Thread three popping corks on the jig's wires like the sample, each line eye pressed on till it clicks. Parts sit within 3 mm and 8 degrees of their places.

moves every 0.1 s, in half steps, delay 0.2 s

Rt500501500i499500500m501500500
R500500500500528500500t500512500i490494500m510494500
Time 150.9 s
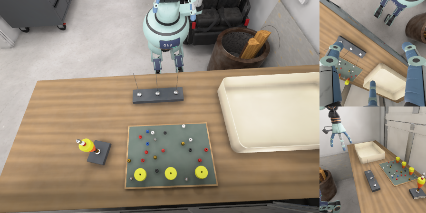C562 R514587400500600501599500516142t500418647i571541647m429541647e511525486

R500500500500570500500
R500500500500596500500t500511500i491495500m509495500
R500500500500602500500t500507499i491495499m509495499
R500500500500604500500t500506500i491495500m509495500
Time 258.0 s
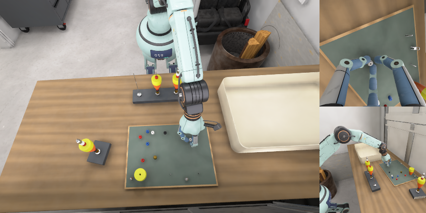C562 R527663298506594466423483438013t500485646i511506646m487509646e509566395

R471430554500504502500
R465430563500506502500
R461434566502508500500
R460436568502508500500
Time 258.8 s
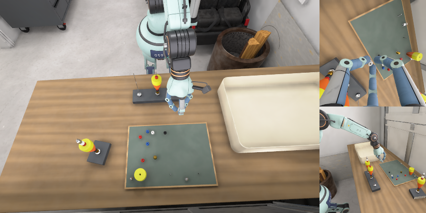C562 R514636322504594465418483445013t500485646i511506646m486508646e502541419

R458438569502508500500
R458444571500508500500
R457450573500510502500
R455466575502508502500
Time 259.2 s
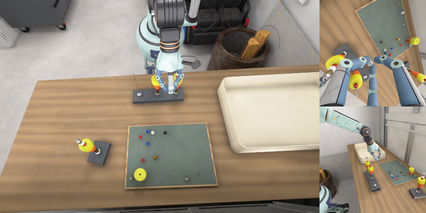C562 R504621339501594465415483451013t500485646i511506646m486508646e498530442

R455484574502506500500
R464498559502504500500
R475506543502504502500
R488506519
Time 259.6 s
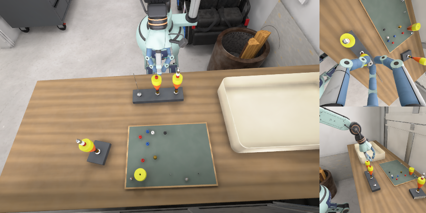C562 R495616355500594465412483455013t500485646i511506646m486508646e497526457

hold
R500500500500500500500
hold
hold
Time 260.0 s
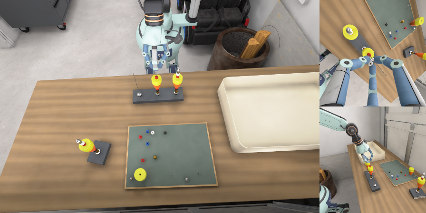C562 R493617357499594466412483456013t500485646i511506646m486508646e497526459

hold
hold
R498502490
R497502484500500502500
R497504486
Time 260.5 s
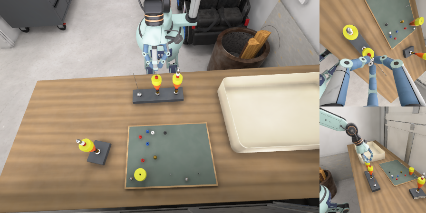C562 R493617357499594466412483456013t500485646i511506646m486508646e497526458

R498504490500500502500
R497506497
R500512500
R500520500
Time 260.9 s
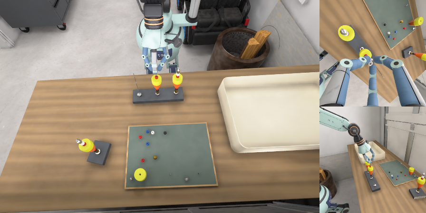C562 R492618355497594466412482456013t500485646i511506646m486508646e497526456

R500524500
R500530500
R500530500
R500520500
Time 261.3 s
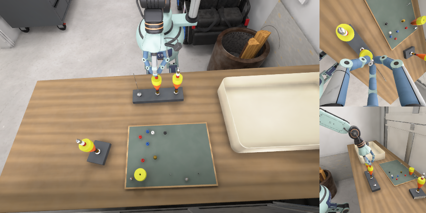C562 R492623355497594466412482456013t500485646i511506646m486508646e497527454

hold
hold
R500500500
R501498496
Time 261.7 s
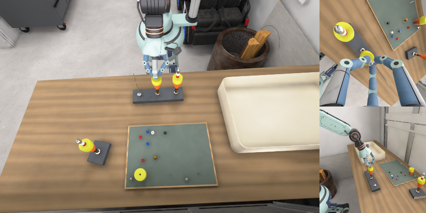C562 R492626355498594466412482456013t500485646i511506646m486508646e497527453

R502490479t500501500m500499500
R503484456498498500500t500499500i501501500m499501500
R509498430494498499500t500496500i504502500m497502500
R515516411490496500500t500491500i509505500m493505500
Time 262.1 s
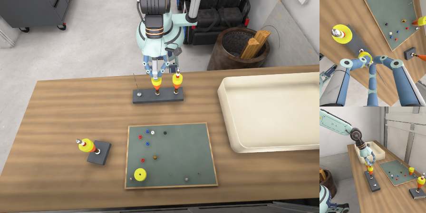C562 R493624352498594466412482456012t500486646i511506646m486507646e497527451

R522528403490496500500i509505500
R527532402489496498500i507504501
R530536405487494499500
R533538407487494499500t500499501
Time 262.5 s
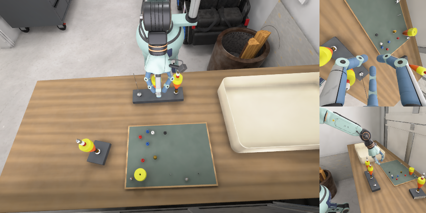C562 R496628332499592461413479455028t500477646i518510646m480511646e497531437

R535536408487496499500
R535536408487496499500
R535538408487494499500
R535538408487494499500
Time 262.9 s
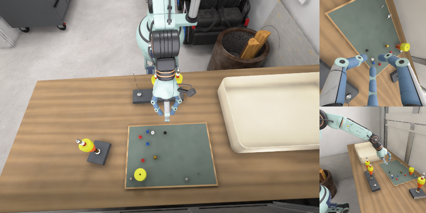C562 R504637309501588453415476453032t500476647i520512646m479512646e499543416

R535538408487496499500
R535538406487496499500
R533538409487494499500
R533540411485494499500
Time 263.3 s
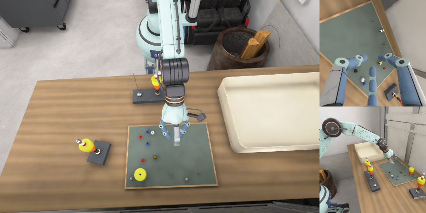C562 R512645289504584446416473452032t500476647i520512647m479512646e502556401

R532544411487494499500
R525546419489496498500
R517546437492498500500
R511538459492498500500
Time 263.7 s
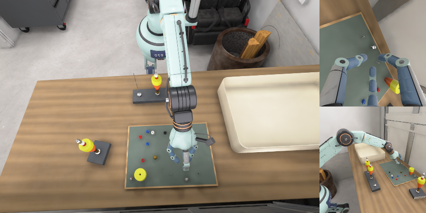C562 R518654270506580440418470452032t500476647i521512647m479512646e505575389

R505522478
hold
hold
hold
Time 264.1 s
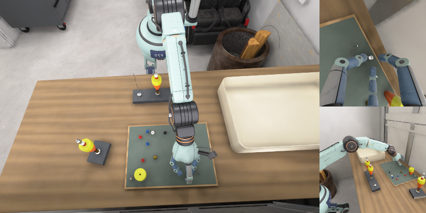C562 R520660264507578438418469452032t500476647i520512647m479512646e506584385

hold
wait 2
R501512487t500506500i491495500m509495500
R505524476
R503526479t500506500i495497500m506497500
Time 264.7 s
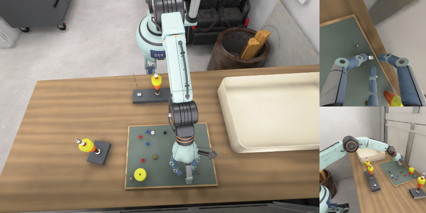C562 R520660264507578437418469452032t500476647i520512647m479512646e506583385

R503516487t500506500i496498500m504497500
R501506494t500503499i497498499m503498499
R500504498t500503500i498499500m502499500
hold
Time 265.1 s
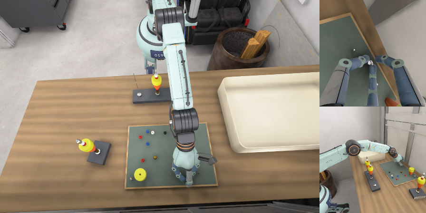C562 R520664260507578438418469452015t500484647i513508647m487508647e506592382

Rt500501500i499500500
R500498502t500502499i497499499m503497499
R499490506t500503499i497498499
R497472523t500502499
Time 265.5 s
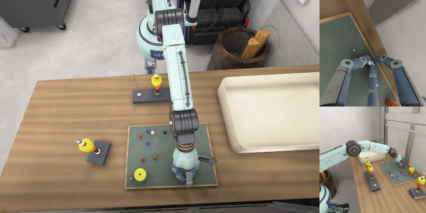C562 R520665260507578437418469452012t500485647i511507647m488508647e506592382

R493456543m502498499
R486442565500502500500m501498499
R481440580500504500500i501500500
R478444587502504500500
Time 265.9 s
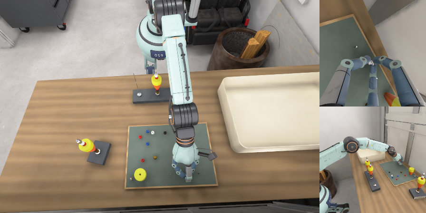C562 R519658266507577437418468452010t500485647i509505646m489508647e505576388

R476446593502504502500
R476450593502506502500
R476450595502506500500
R476450593502504500500
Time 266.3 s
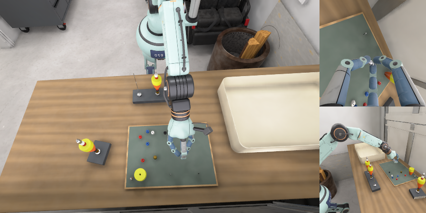C562 R515647283505577437417468454010t500485647i509505646m488508647e503559399

R473450592502504500500
R474450594502506502500
R476450593
R476450593502504500500
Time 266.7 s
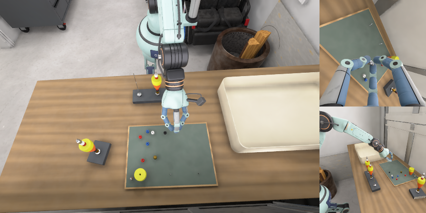C562 R509636304503577436415468457010t500485647i510505646m488508647e500542417

R474450594502506500500
R476452593502506500500
R476456593502506500500
R474464596
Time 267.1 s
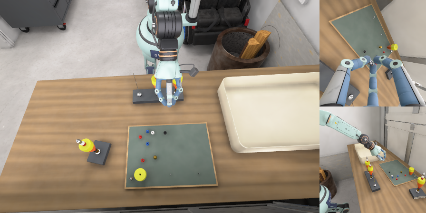C562 R503624327500577436414468461010t500485647i510505646m488508647e498529444

R474474594502504502500
R480484576
R485492552
R491498525502502500500
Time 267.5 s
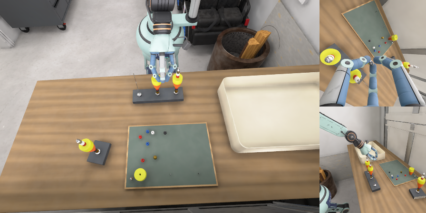C562 R498617348498577437413468463010t500485647i510505646m488508647e496525464

R497500507
hold
R500500500
hold
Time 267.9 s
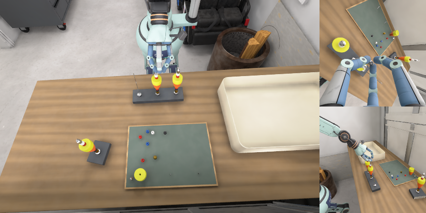C562 R497616353498578437412469464010t500485647i510505646m488508647e496525468

hold
hold
R488500509
R475500518498500500500
R477500515
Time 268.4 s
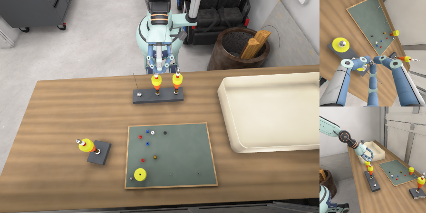C562 R496617353498578437412469464010t500485647i510505646m488508647e497525468

R486502509
R495508503
R498514500
R498516500
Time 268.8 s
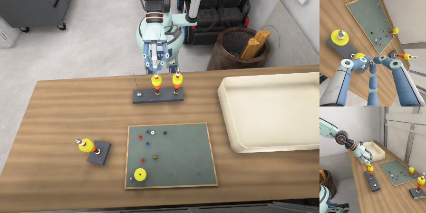C562 R492617356498577437412468464010t500485647i510505646m488508647e497525470

R498514500
R500512500
R500510500
R500506500
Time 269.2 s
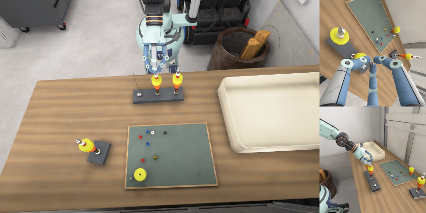C562 R492620356498577437412468464010t500485647i510505646m488508647e497525469

hold
hold
R500500500502500502500t500501500m500499500
R500502500506500501500t500499500m500500501
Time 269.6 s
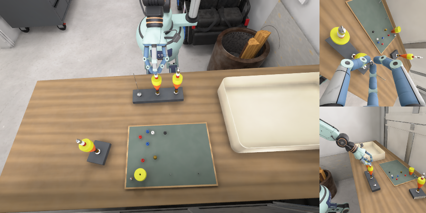C562 R492621356498577437412468464010t500485647i510505646m489507647e497525468

R500508498518498500500t500498500i502501500m498501500
R499512496529496500500t500496500i504502500m496502500
R499512496535496500500t500489499i511506500m491505499
R500512498535496500500t500479500i520512501m481510500
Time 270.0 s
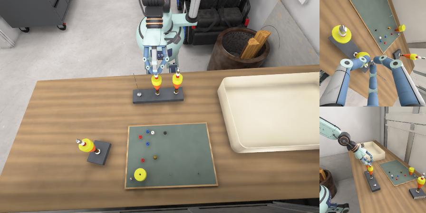C562 R492623356498585447413473459014t500483647i511506646m487508647e497525464

R502512498535496500500t500476500i524514501m478512500
R501512496535496500500t500483500
R501512496537496500500
R499514496537496500500i504503500
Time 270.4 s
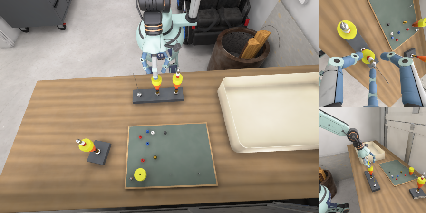C562 R492625356499596471414484451061t500459647i533518647m467519647e497527452

R499514496535496500500
R500518498533498499500
R502536498520498500500
R500552498
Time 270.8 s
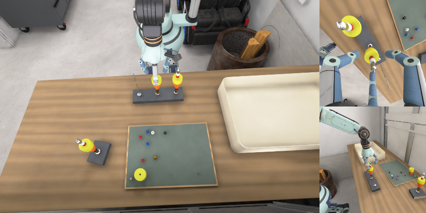C562 R492629356500600497415498447069t500457647i537521647m463521647e496531437

R500558500
R500552500
R500540500
R500526500
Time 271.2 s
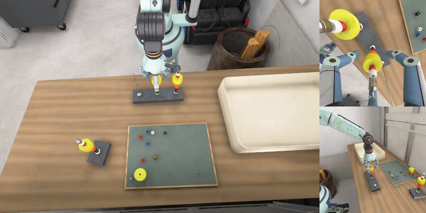C562 R492639356500600500416500446069t500457647i537521647m463522647e496534432

R500520500
R500524502
R500532500
R500536500
